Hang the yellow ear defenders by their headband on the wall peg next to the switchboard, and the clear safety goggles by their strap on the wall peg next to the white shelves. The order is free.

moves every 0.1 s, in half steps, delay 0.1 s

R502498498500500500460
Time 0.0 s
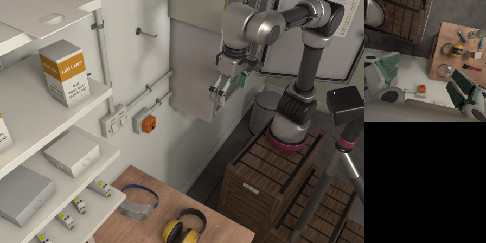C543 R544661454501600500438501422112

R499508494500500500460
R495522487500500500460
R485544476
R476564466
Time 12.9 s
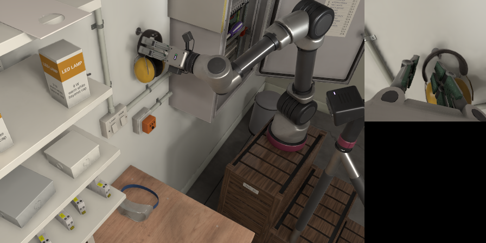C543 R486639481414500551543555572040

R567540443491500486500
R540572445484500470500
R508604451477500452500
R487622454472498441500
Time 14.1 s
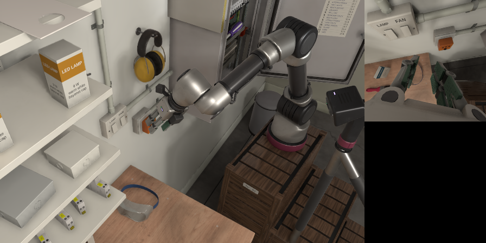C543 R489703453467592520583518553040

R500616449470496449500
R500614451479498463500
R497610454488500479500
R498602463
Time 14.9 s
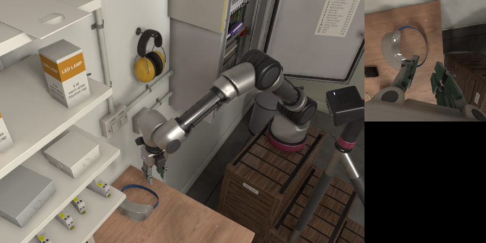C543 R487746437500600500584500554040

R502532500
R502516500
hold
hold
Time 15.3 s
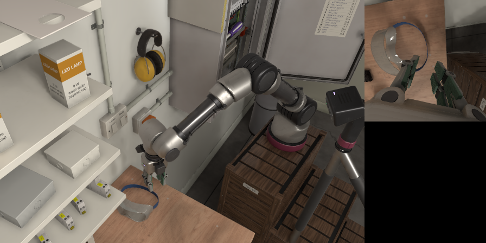C543 R487752437500600500584500554040

hold
hold
hold
hold
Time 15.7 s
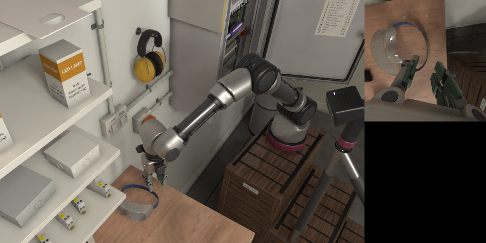C543 R487752437500600500584500554040

R502494500
hold
hold
hold
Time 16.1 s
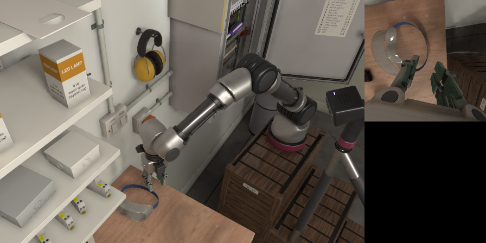C543 R487751437500600500584500554040

hold
R506516501
R505538503500502500500
R506560501
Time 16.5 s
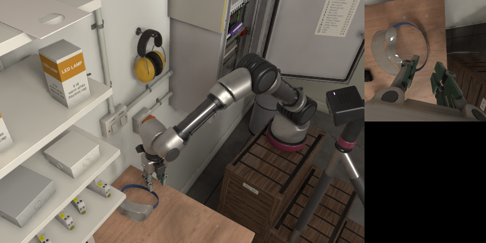C543 R488755437500600500585500553040

R506570501500502500500
R506566501
R504552501500502502500
R502540500
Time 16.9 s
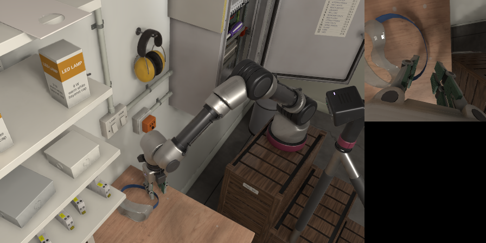C543 R488769437500600500585500552040

R502530500
R502516500
hold
hold
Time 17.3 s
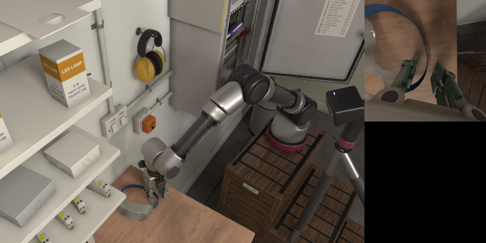C543 R488774437500600500585500552040

hold
R502496500500500500460
hold
hold
hold
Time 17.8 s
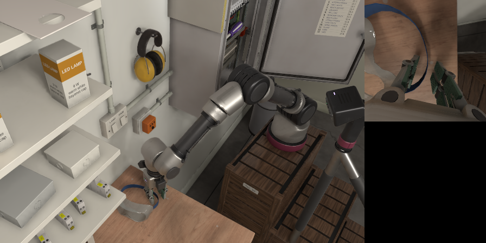C543 R488774437500600500585500552010

hold
hold
hold
hold
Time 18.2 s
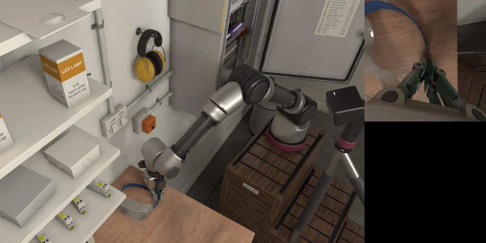C543 R488774437500600500585500552008

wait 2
R504478501
R504458501
R502430500
R502410500502498502500
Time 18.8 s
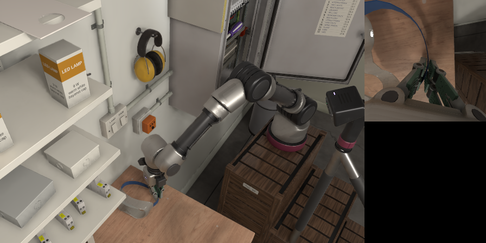C543 R488764437499600500585501552008

R502386500505492507500
R502374500511484515500
R498368502519472525500
R494366501530462533500
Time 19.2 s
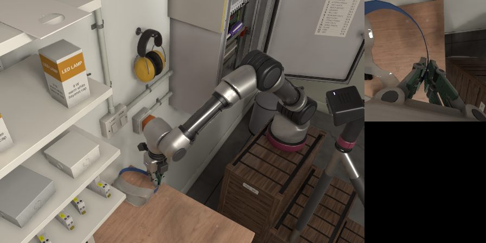C543 R488742438490599506579504562008

R494364501539456539500
R491364502547452540500
R491364504553452542500
R491362504557454539500
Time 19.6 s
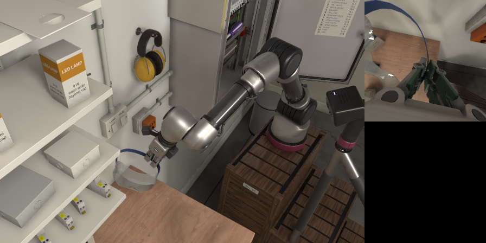C543 R485712438455584529550497587008

R491362502562458536500
R491362504564462534500
R489362502567466532500
R488360499571470529500
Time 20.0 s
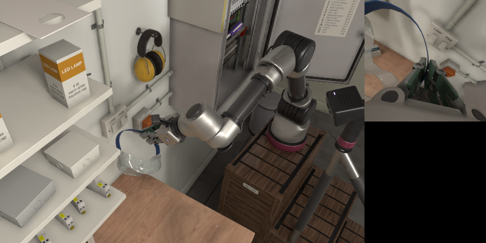C543 R483687439431559543532470590008

R485362493574476528500
R482364486576480526500
R484368480576486526500
R483376476572492525500
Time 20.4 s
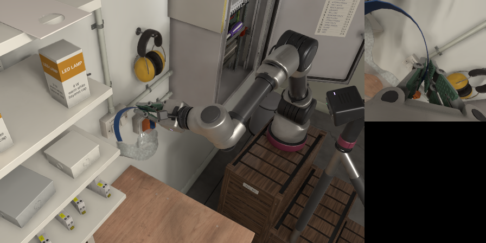C543 R479660436417520553528433569008

R483382472563496521500
R481390472551498519500
R483398472536500516500
R483410474524500511500
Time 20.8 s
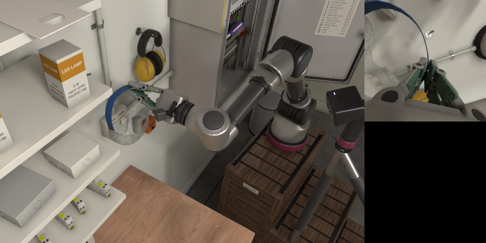C543 R475637431416490553536417542008

R476428487513500507500
R467450501507500506500
R467472511
R473486513
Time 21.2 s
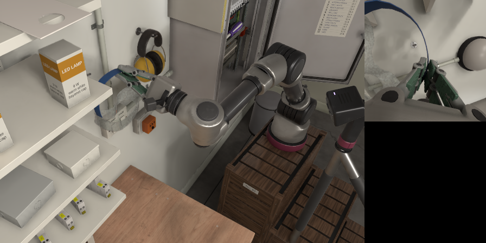C543 R468626430417484553540416537008

R488492510
R497496505
hold
hold
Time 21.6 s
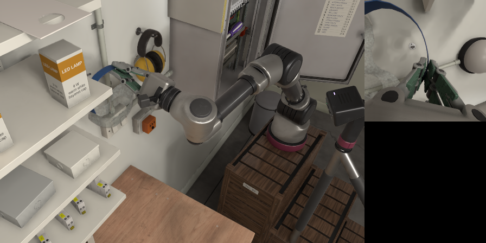C543 R466626431416484552539416537008

hold
hold
hold
R506496501
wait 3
R488498508
R470498518502500500500
